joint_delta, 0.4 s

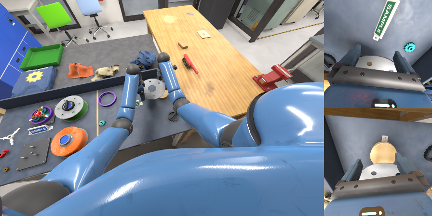R joints -3 38 73 -1 -110 -102, 645 -195 109, 1 -2 -100, -97 -24 0, 94. L joints -23 37 73 -1 -111 -53, 596 2 107, 0 1 -100, 97 24 0, 94. Torso joints 695. Base. Camera 93 -18 763, 46 -14 -88, -29 -96 0

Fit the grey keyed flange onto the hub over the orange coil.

R405468563510468760500 L593498514504492240500 B500500500
